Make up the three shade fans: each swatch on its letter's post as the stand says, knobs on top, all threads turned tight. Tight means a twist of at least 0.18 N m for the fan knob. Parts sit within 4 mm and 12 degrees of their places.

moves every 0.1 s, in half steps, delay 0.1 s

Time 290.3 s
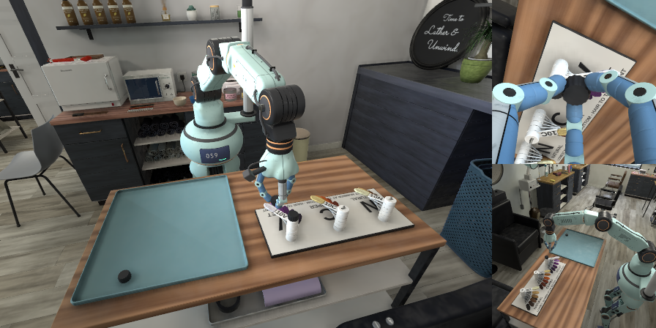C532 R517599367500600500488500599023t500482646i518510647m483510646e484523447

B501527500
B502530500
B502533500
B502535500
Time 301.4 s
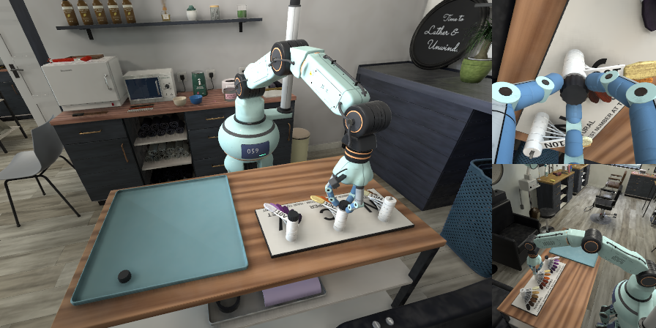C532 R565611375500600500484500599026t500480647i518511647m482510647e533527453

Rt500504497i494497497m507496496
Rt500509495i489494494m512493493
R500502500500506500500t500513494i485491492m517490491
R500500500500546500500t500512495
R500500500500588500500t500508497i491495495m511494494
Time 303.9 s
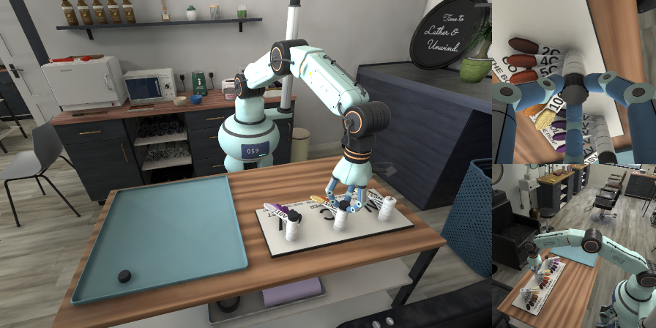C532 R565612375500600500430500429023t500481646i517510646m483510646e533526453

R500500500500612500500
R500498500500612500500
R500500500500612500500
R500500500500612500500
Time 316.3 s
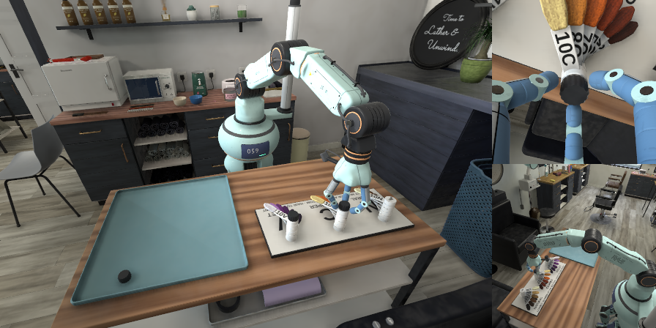C532 R565612375500600500598500520036t500474646i522513646m477513646e533527453

R500500500500390502500
R500500500500388500500
R500500500500388500500
R500500500500390500500
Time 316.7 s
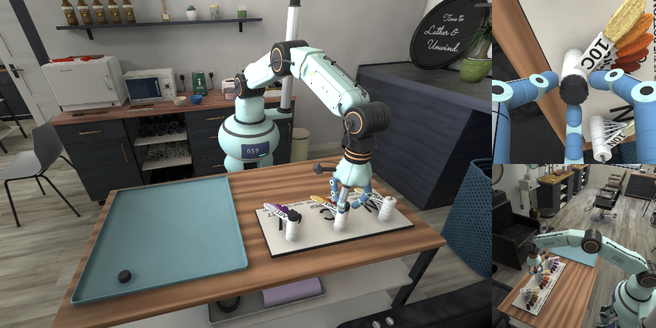C532 R565612375500600500551500586036t500474646i522513646m477513646e533527453

R500500500500388500500
R500500500500414500500
R500500500498456500500
hold
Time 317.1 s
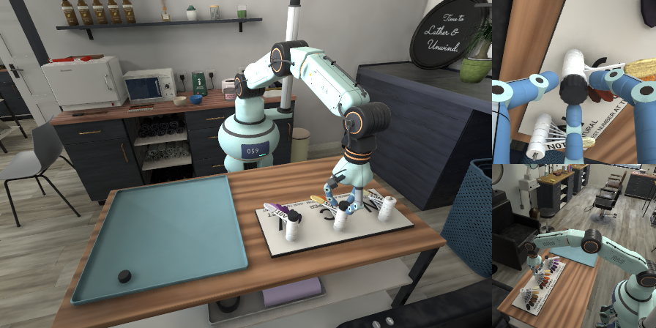C532 R565612375500600500484500599036t500474646i522513646m477513646e533527453

R500500500500500500500
hold
hold
Rt500504500i496498500m504498500
hold
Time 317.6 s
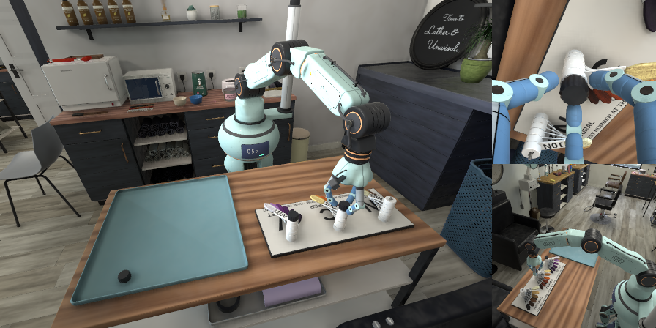C532 R565612375500600500483500598036t500474646i522513646m477513646e533527453

Ri496498500m504498500
Rt500504500i496498500m504497500
Ri496498500m504497500
Rt500504501i501500500m500499500
Rt500502499i496497498m504498498
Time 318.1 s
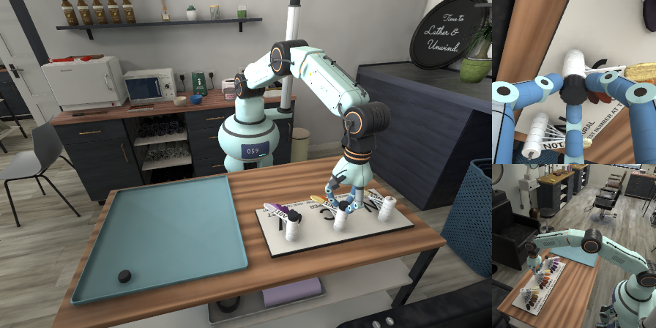C532 R565612375500600500483500599026t500479646i518511647m482510647e533527453

Rt500506497i490494495m510495495
Rt500510495i485491492m516491492
Rt500510495i485491492
R500500500500524500500
R500498500500570500500i486492493
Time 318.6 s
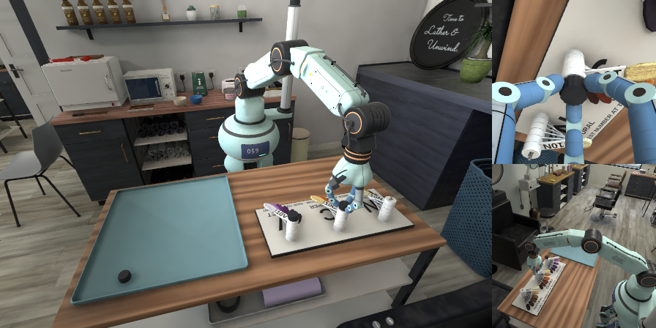C532 R565612375500600500483500599023t500480646i517510646m483510646e533527453

R500498500500600500500
R498500500500610500500i485493493
R498498500500612500500
R498498500500612500500
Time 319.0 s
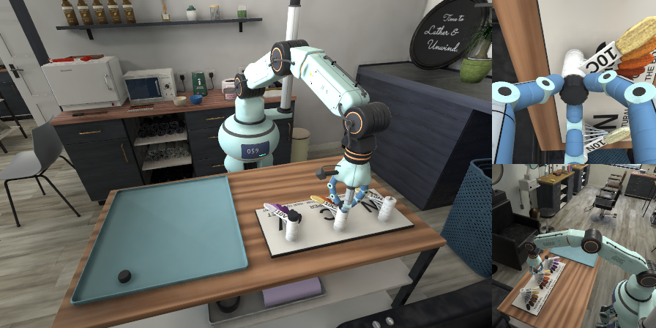C532 R565612375500600500546500589023t500480646i517509646m484510646e533527453

R500500500500610498500
R500500500500610498500
R498498500500612500500
R500498500500614500500
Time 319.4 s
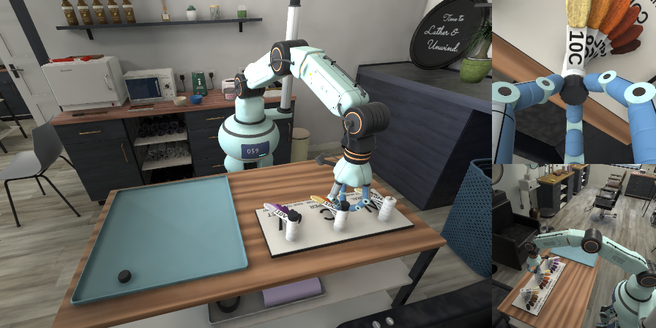C532 R565612375500600500596500526023t500480646i517509646m484510646e533527453

R500500500500612500500
R500500500500612498500
R500498500500612498500i484494493m512491493
R500498500500612500500
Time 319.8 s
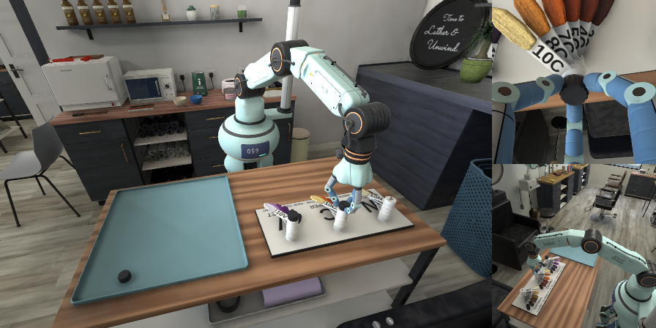C532 R565612375500600499584500445023t500480646i518509646m484510646e533527453

R500500500500612500500
R500500500500612498500
R500498500500610498500
R500498500500610500500
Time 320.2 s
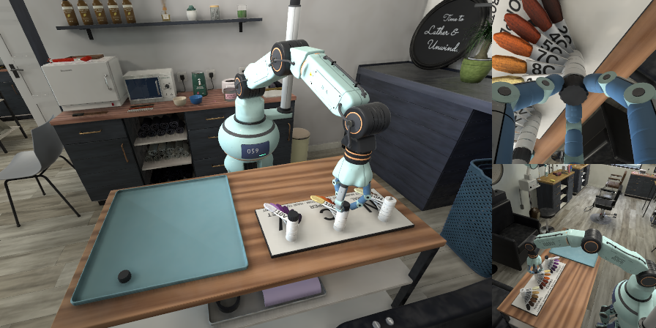C532 R565612375500600500515500401023t500480646i517510646m483509646e533527453

R500500500500610500500
R500500500500610498500
R500498500500614498500
R500498500500610500500
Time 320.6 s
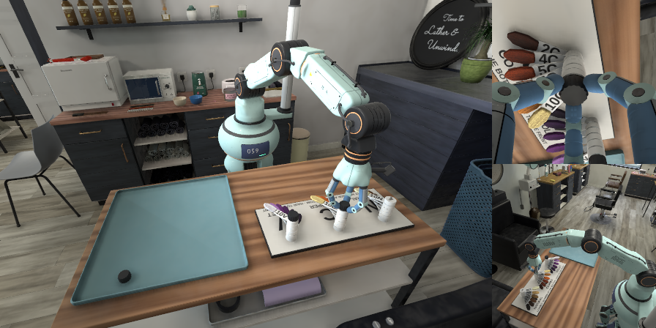C532 R565612375500600500437500422023t500480646i517510646m483509646e533527453

R500500500500610500500
R500500500500612500500
R500498500500610500500
R500498500500612500500
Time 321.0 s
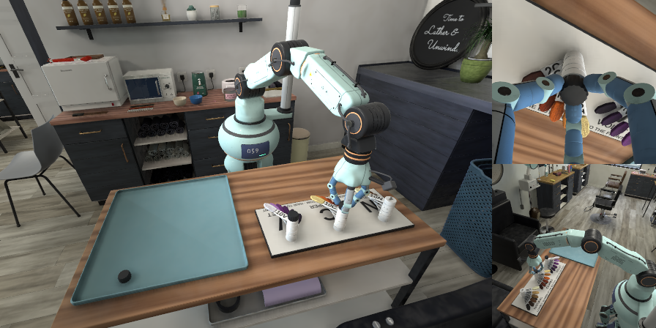C532 R565612375500600500400500494023t500480646i517510646m483509646e533527453

R500500500500612498500
R500500500500612498500
R500498500500586500500
R500498500500542500500
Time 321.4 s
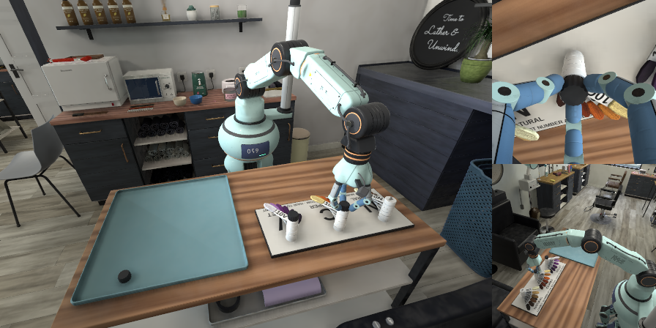C532 R565612375500600500428500570023t500480646i517510646m483509646e533527453

R500500500500510500500
hold
hold
Rt500505498i493497497m507496497
Rt500499500i499500500m501500500
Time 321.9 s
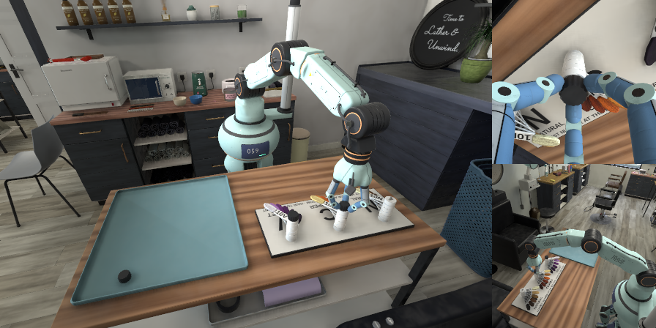C532 R565612375500600500443500582025t500479646i517510646m482510647e533527453

Rt500498500i502501500m498501500
Rt500496500i503502500m496502500
R500500500
Rt500498500i502501500
Ri503501500m498501500
Rt500499500m499501500
R500500500500476500500t500499501i502501500m499501500
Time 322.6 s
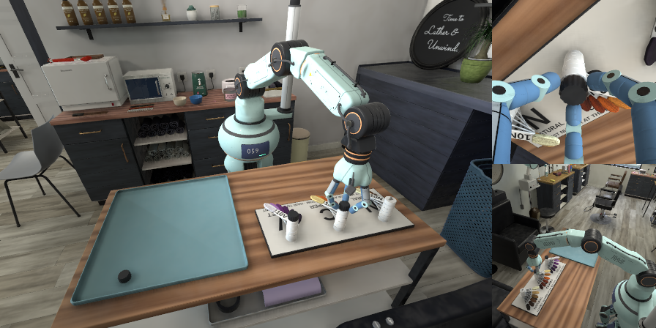C532 R565612375500600500443500582033t500476646i521512646m478512647e533527453

R500500500500432500500
R500500500500400500500t500499500
R500500500500388500500t500499500
R500500500500390500500
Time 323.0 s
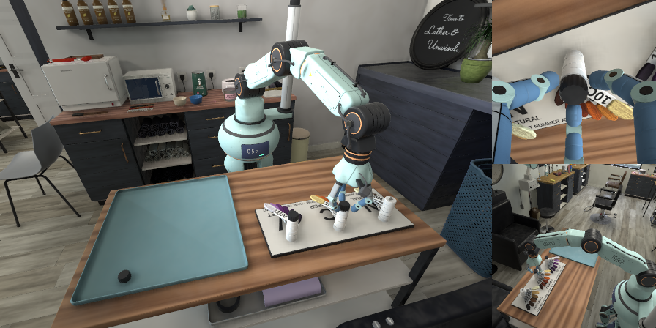C532 R565612375500600500413500550035t500475647i522513646m478513647e533527453

R500500500498390500500
R500500500498390500500
R500498500500388502500
R500500500500390502500
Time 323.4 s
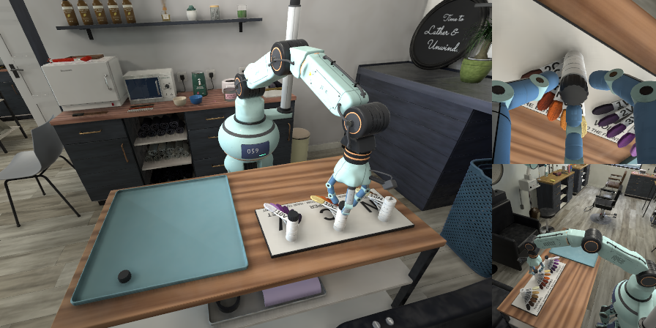C532 R565612375500600499405500469036t500474646i522513646m477513647e533526453

R500500500500388500500
R500500500500388500500
R500500500500390500500
R500500500500388500500
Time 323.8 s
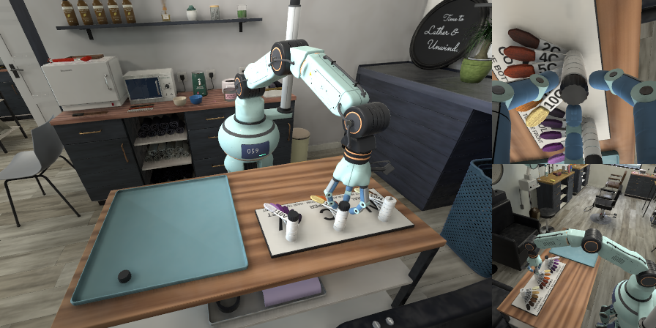C532 R565612375500600499459500409036t500474646i522513646m477513647e533526453

R500500500500390502500
R500500500500390502500
R500500500500388500500
R500500500500390500500
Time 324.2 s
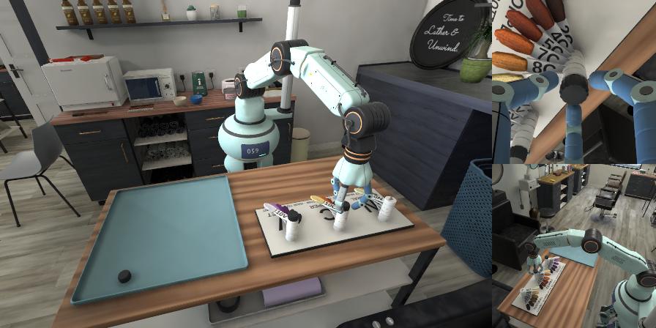C532 R565612375500600499540500408036t500474646i522513646m477513647e533527453

R500500500500390502500
R500500500500388502500
R500500500500388500500
R500500500500390500500
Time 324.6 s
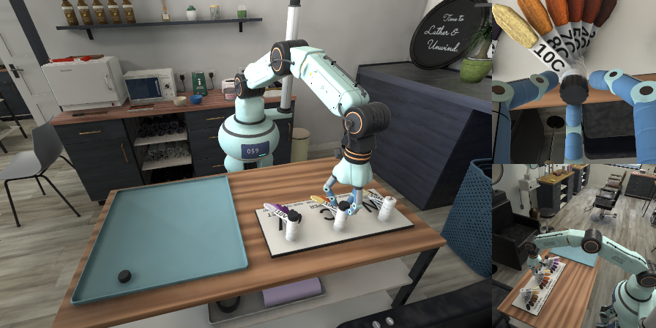C532 R565612375500600500595500469036t500474646i522513646m477513647e533527453

R500500500500390500500
R500500500500388502500
R500500500500388502500
R500500500500390500500
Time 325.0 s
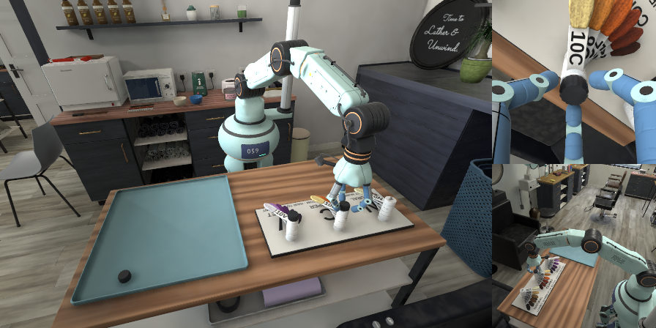C532 R565612375500600500587500549036t500474646i522513646m477513647e533527453

R500500500500388500500
R500500500500390500500
R500500500500390500500
R500500500500412500500
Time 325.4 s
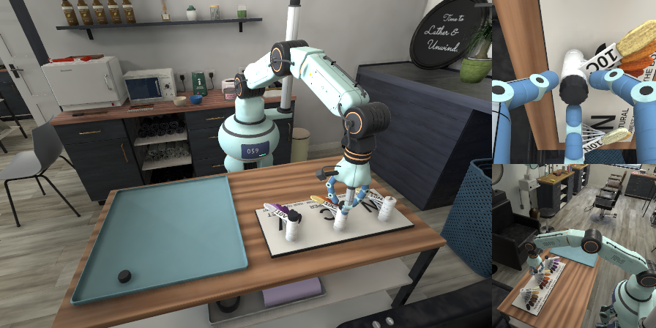C532 R565612375500600500523500597036t500474646i522513646m477513647e533527453

R500500500498458500500
hold
R500500500500500500500
hold
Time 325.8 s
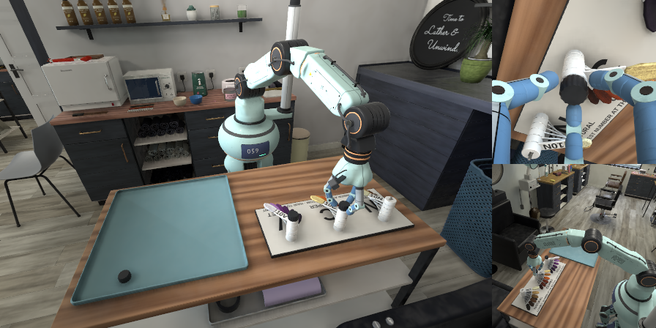C532 R565612375500600499483501598036t500474646i522513646m477513647e533526453

hold
Rt500505500i496498500m504498500
hold
Rt500505500i496498500m504498500
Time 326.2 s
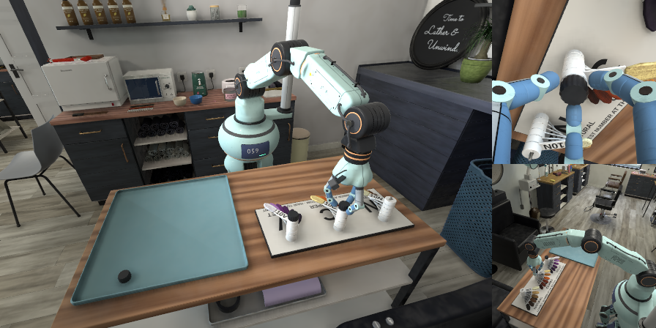C532 R565612375500600500483500599032t500476647i521512647m479512647e533527453

Rt500505500i496498500m504497500
Rt500501500i496498500m504497500
Rt500501499i499499499m502499499
R500500500t500506497i493496496m507496496
Rt500511495i488493493m512493493
Rt500513494i485491492m515492492
Rt500512495
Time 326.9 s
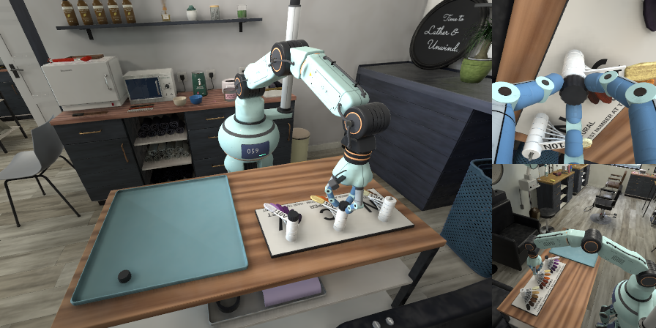C532 R565612375500600500483500599025t500480646i518510646m482510646e533527453

R500498500500524500500
R500498500500568500500
R500498500500600500500i486492493m514491493
R500498500500610500500
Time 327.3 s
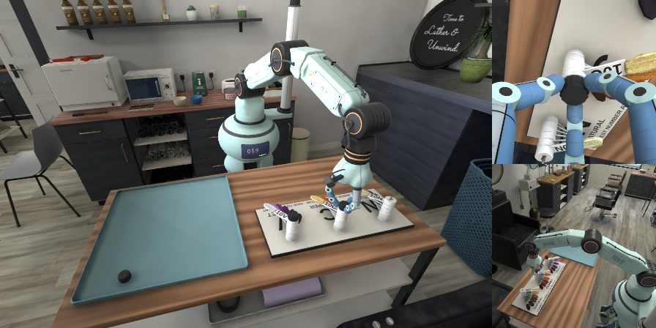C532 R565612375500600500506500600023t500481646i518509646m484511646e533527453

R500498500500612500500
R498498500500610500500
R498498500500612498500
R500498500500612498500i485493493m512490493
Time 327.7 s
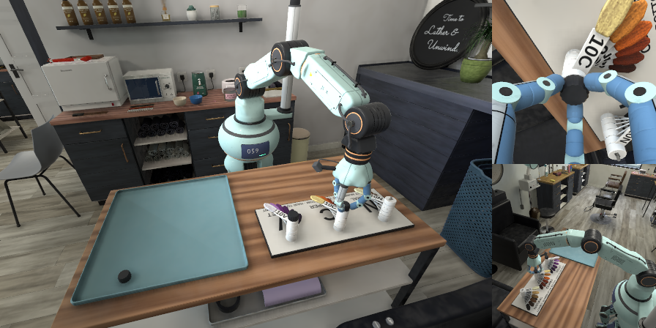C532 R565612375500600500578500563023t500481646i518509646m484511646e533527453

R500498500500612500500
R500498500500612500500
R500498500500612500500
R500498500500610498500
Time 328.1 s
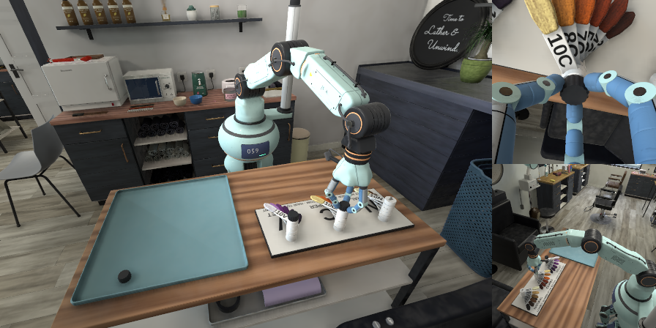C532 R565612375500600500599500484023t500480646i518509646m484510646e533527453

R500498500500612498500
R500498500500612500500
R500498500500610500500
R500498500500612498500
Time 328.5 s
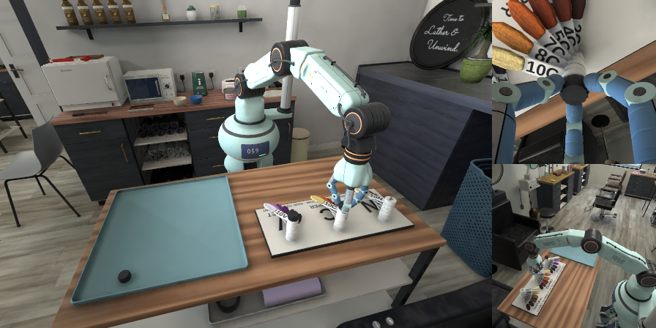C532 R565612375500600500554500416023t500480646i518509646m483510646e533527453

R500498500500610498500
R500498500500612500500
R500498500500610500500i485494493m512490493
R500498500500610500500
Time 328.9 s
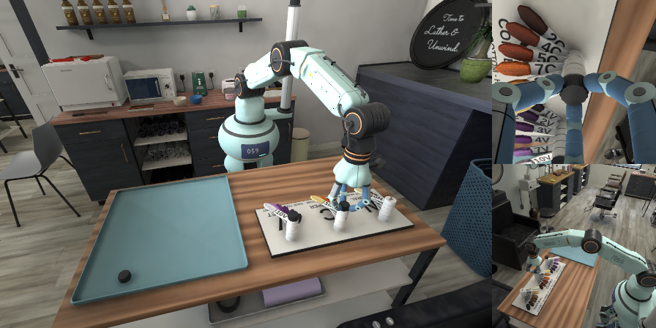C532 R565612375500600500474500403023t500480646i518509646m483510646e533527453

R500498500500612500500
R500498500500612500500
R500498500498612500500
R498498500498612500500
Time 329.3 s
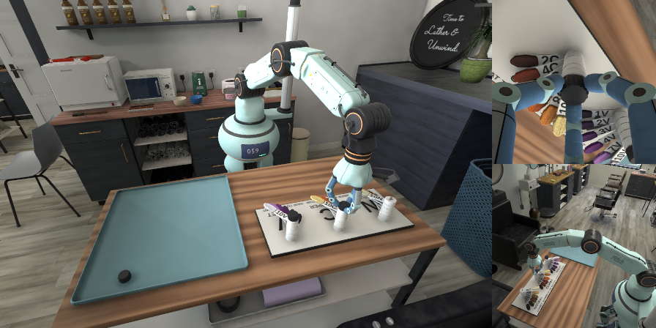C532 R565612375500600500411500454023t500480646i517510646m483509646e533527453

R500498500500612498500
R500498500500612498500
R500498500500612500500
R500498500500610500500
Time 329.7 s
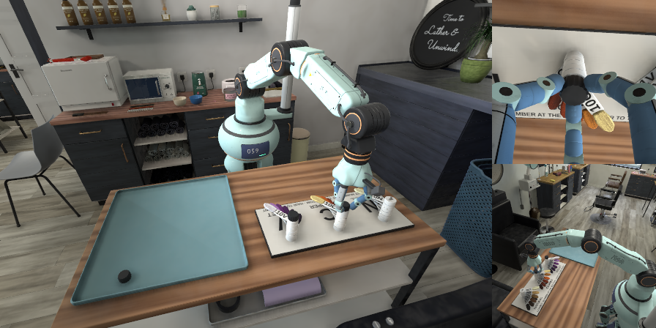C532 R565612375500600500407500536023t500480646i517510646m483509646e533527453

R500498500500586500500
R500498500500540500500
hold
hold
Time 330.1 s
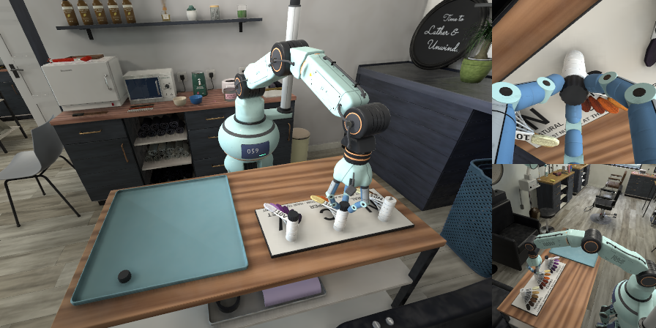C532 R565612375500600500443500582023t500480646i517510646m483509646e533527453

R500498500500500500500
hold
Rt500506498i493496497m507495497
Rt500499500i499500500m501500500
Rt500498500i502501500m498501500
Rt500496500i503502500m496502500
Ri503502499
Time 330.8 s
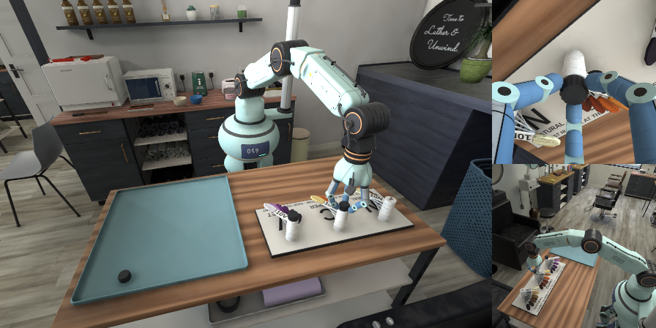C532 R565612375500600500443500582028t500478646i519511647m481511647e533527453

Rt500497500
Rt500498500i502501500m498501500
hold
R500500500500476500500t500499500m499501500
R500500500500434500500i501500501
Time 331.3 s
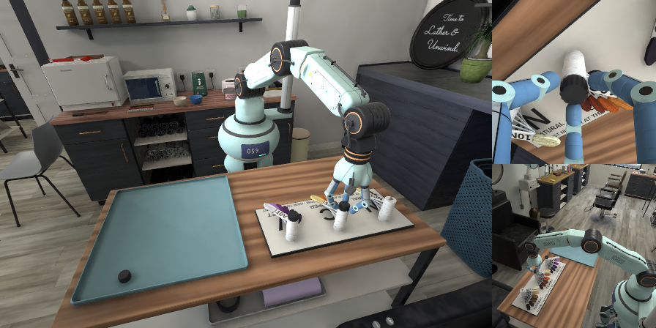C532 R565612375500600500443500582034t500475646i521513646m478512647e533527453

R500500500500406500500
R498500500500398500500
R498500500500396500500
R500500500500396500500
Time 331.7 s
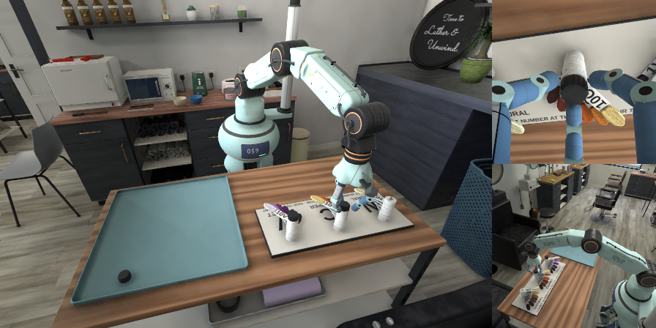C532 R565612375500600500406500535036t500474646i522513647m477513647e533527453

R500500500500396502500
R500500500500396502500
R500500500500398500500
R500500500500396500500
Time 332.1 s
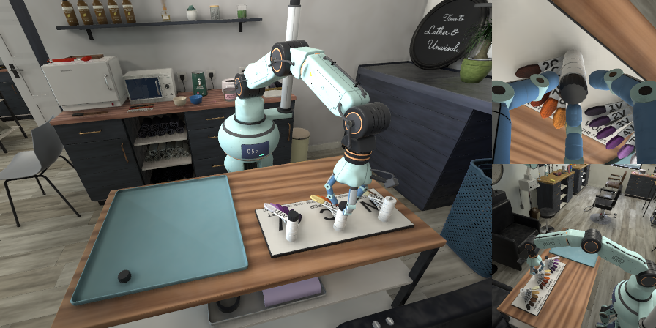C532 R565612375499600500409499458036t500474646i522513647m477513647e533527453

R500500500500396500500
R502500500500394500500
R500500500500396500500
R500500500500396500500
